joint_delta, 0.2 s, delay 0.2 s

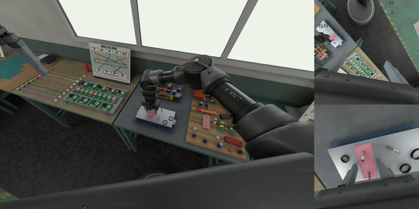R joints 85 -2 -116 68 -64 5 8, 552 -30 900, 0 0 -100, -43 -90 0, 54. L joints 161 37 -131 114 -79 51 165, 400 321 1362, 0 0 -100, -22 98 0, 110. Torso joints 843. Base. Camera 125 -10 1532, 61 -8 -79, -14 -99 0

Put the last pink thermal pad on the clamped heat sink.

R562537544586449515536500 L500499500499500500500500 B500500500
